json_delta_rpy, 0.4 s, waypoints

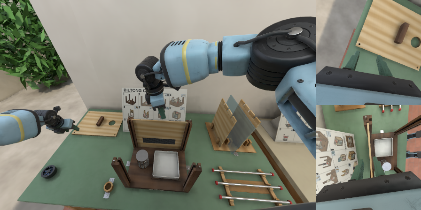R 519 -65 300, -2 -25 -97, -100 3 1, 28. L 650 473 85, 38 0 -92, 0 -100 0, 50. Base. Head -6 40. Camera 156 -8 659, 76 -8 -64, -10 -100 0

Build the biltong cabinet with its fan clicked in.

{"right": {"position": {"x": 20.8, "y": -114.8, "z": -3.9}, "rotation": {"roll": 4.1, "pitch": 2.3, "yaw": 25.5}}, "left": {"position": {"x": 0.1, "y": -0.3, "z": 0.2}}, "base": {"forward": 0.0, "left": -0.1, "turn_left": 0.0}, "head": {"pan": 0.0, "tilt": 0.1}}
